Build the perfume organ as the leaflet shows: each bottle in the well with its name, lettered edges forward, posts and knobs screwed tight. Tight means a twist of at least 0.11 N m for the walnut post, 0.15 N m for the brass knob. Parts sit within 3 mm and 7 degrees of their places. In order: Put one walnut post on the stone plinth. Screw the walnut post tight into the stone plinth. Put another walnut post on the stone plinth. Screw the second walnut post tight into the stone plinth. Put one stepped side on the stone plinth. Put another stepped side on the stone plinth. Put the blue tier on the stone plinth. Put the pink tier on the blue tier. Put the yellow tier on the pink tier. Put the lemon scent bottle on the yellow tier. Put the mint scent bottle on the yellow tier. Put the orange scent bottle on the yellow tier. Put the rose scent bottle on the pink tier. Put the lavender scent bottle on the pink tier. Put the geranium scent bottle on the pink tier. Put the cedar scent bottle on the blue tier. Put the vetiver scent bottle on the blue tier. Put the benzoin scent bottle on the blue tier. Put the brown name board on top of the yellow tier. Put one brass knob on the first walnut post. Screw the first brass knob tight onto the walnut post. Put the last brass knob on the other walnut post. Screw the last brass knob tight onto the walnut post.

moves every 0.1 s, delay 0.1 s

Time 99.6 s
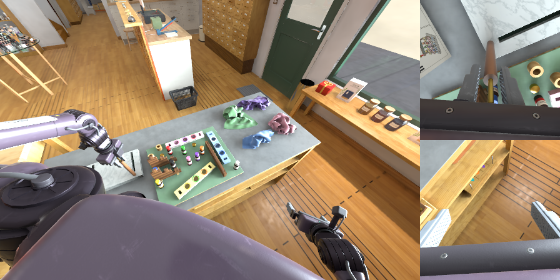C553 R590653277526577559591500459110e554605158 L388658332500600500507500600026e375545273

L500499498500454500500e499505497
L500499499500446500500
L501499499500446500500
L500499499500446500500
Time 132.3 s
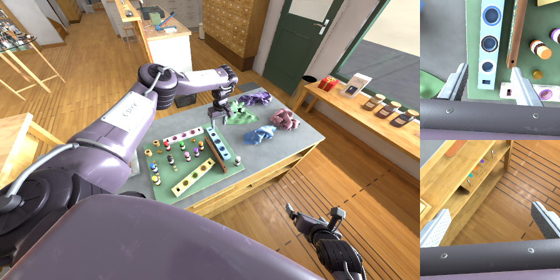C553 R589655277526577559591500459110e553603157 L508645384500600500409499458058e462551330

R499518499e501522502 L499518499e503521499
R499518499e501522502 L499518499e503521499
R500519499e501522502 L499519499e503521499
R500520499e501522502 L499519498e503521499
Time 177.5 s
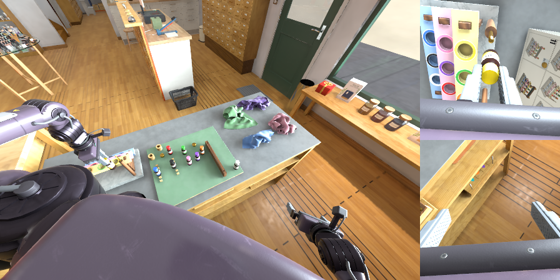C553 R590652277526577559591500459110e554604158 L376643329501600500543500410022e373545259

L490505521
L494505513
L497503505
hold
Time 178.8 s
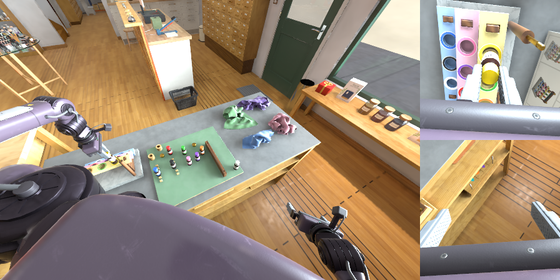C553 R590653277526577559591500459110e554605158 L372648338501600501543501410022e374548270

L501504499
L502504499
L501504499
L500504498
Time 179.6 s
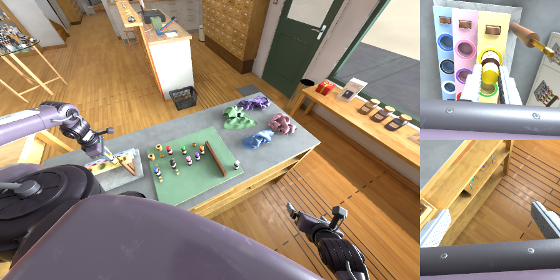C553 R590653277526577559591500459110e554605158 L372653338501600501543501410022e375548272

L500499499
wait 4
L501499498500500500510
hold
hold
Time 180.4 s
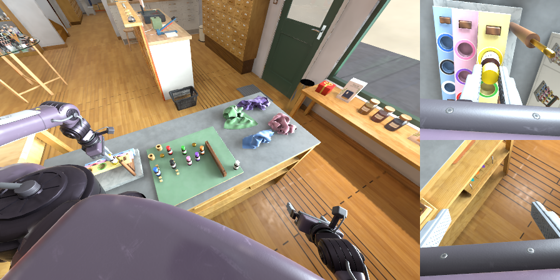C553 R590653277526577559591500459110e554605158 L372653338501600501543500410022e374548272

hold
L500499499
L500492499
L500481499500500500504
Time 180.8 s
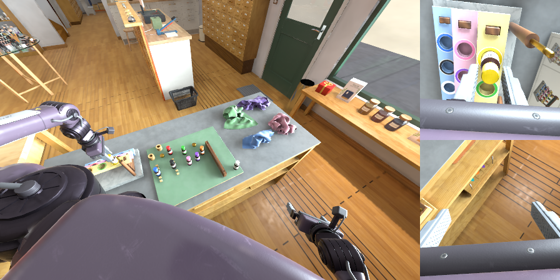C553 R590653277526577559591500459110e554605158 L372653338501600501543500410032e375548272

L503477500
L508479503500500500495
L517489510
L526501516
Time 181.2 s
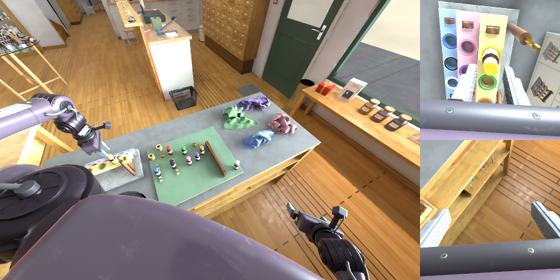C553 R590653277526577559591500459110e554605158 L373645338501600501543500410036e374547270

L535510520
L542514521
L546516519
L547515516500500501505
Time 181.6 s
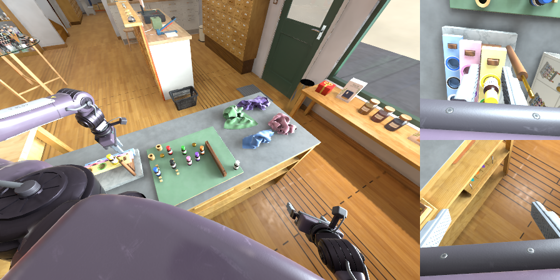C553 R590653277526577559591500459110e554605158 L388648347501600501543500410031e377550280

L548513515
L549513515
L549513515
L549513515
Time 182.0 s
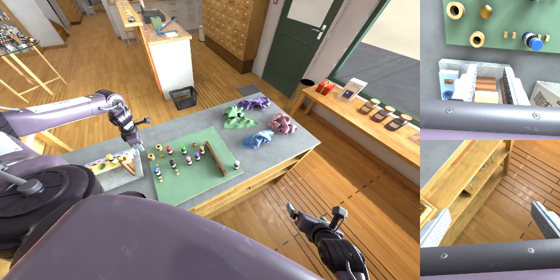C553 R590653277526577559591500459110e554605158 L409655355500600500543500410036e382554294

L549513515
L549513515e528508533
L548513515e530509530
L548512516e533511529
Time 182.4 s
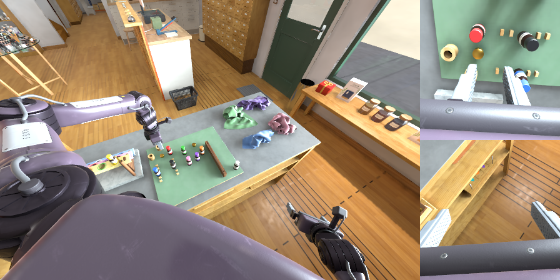C553 R590653277526577559591500459110e554604157 L430661362500600500543500410036e393558308

L543513513
L537510513
L529507509
L520505505
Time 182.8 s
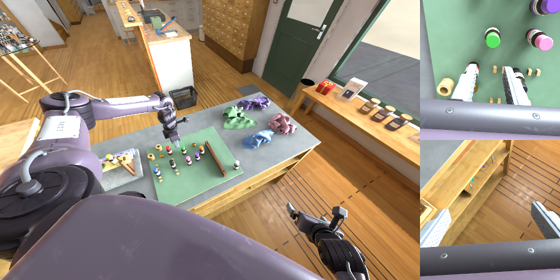C553 R590653277526577559591500459110e553604157 L449667369500600500543500410036e407563319

L510502502
L504500500
hold
hold
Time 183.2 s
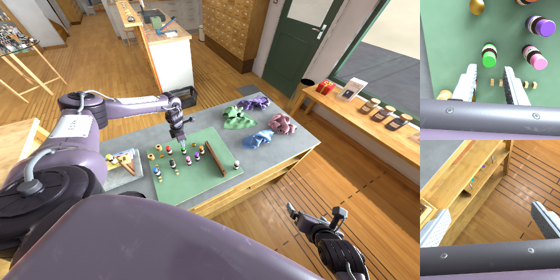C553 R590653277526577559591500459110e553604157 L455668371500600500543500410036e411565321

L500501499
L498508499500501500500
L498516499
L499521499
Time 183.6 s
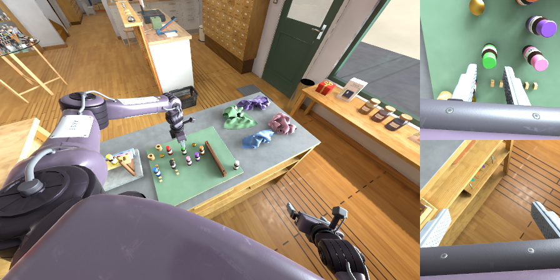C553 R590653277526577559591500459110e553604157 L454670371500600500543500410036e412566321

L499522499
L500518499
L500513499
L500506499
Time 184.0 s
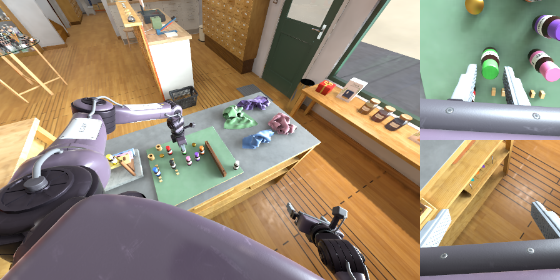C553 R590653277526577559591500459110e553604157 L454680371500600500543500410036e415570322

hold
hold
L500499499500500500464
hold
hold
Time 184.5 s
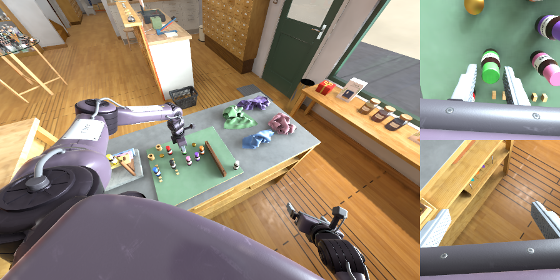C553 R590653277526577559591500459110e553604157 L454682371500600500543500410036e416571322

hold
hold
hold
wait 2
L500487498
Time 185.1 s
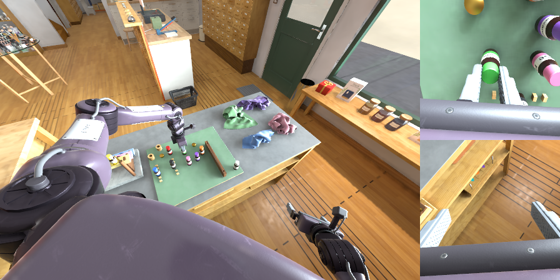C553 R590653277526577559591500459110e553604157 L454682371500600500543500410022e416571322

L499475498
L492465496500499500500
L483461492
L472462488500498500500
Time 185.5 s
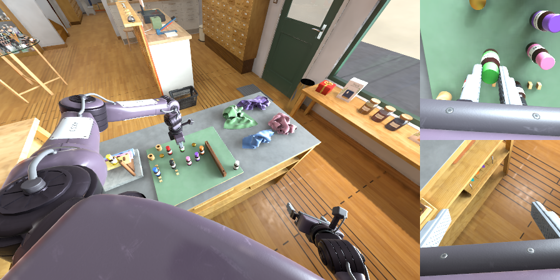C553 R590653277526577559591500459110e553604157 L452672370500600500543500410022e411567320

L464467486500497500500
L459473486499497500500
L457478486499497500500
L455481487500497500500
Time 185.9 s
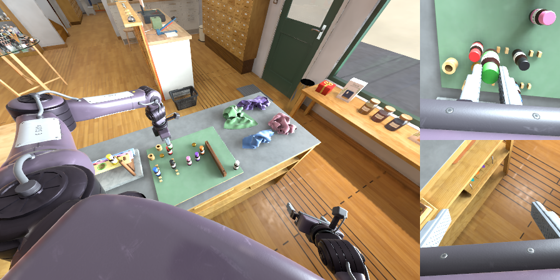C553 R590653277526577559591500459110e553604157 L435657365500600500547500412022e397559311

L454483488500497500500
L453485488500497500500
L453487489500497500500
L452488489500496501500
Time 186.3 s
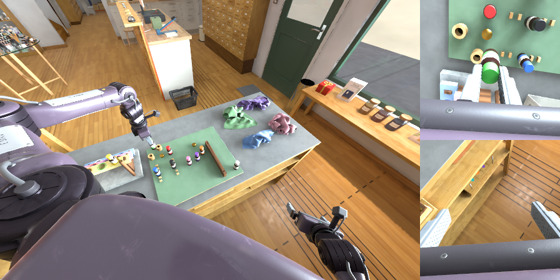C553 R590653277526577559591500459110e554604157 L414650360501600500551500414022e386555299

L451489490500496501500
L451490490500497500500
L451490489500497500500
L452491488500496500500
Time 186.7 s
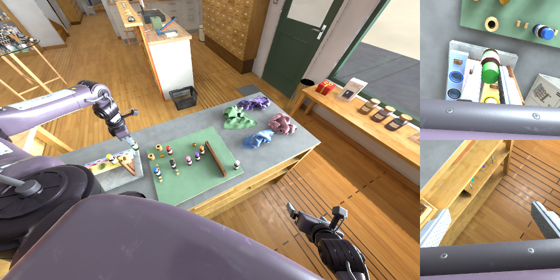C553 R590653277526577559591500459110e554604157 L392646356501600500555500417022e380552289

L452491488500496501500
Re500500501 L453492485500497501500e494499484
L455494480501497500500e494500481
L461498472501496500500
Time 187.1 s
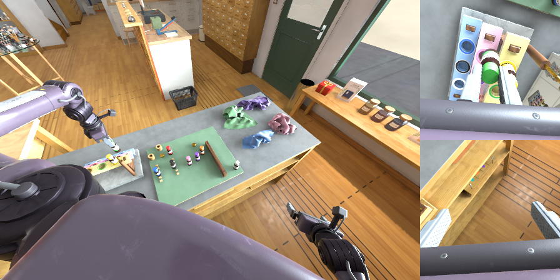C553 R590653277526577559591500459110e554605157 L371642350500600500560500420022e377550281

L469502465500496501500
L480505466500497500500
L489507469500498500500
L495506475
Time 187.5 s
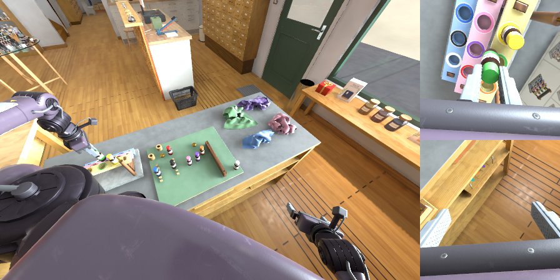C553 R590653277526577559591500459110e554605158 L359644336500600501564500423022e374548270

L498504483500499500500
L500501491
hold
hold
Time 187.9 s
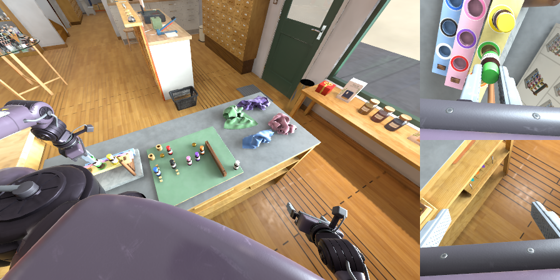C553 R590653277526577559591500459110e554605158 L358646330500600500565500424022e374547264

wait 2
L500499499
L500501499
L500503500
L500504500
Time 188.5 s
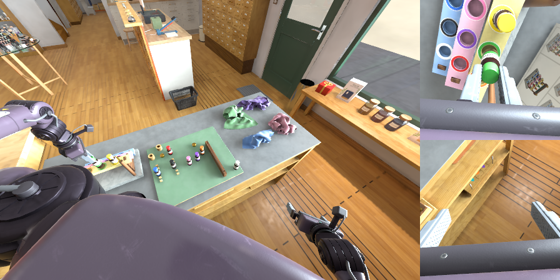C553 R590653277526577559591500459110e554605158 L358646330500600500565500424022e374547265

L500505500
L500504500e500504503
L501504499e500505501
L501504499
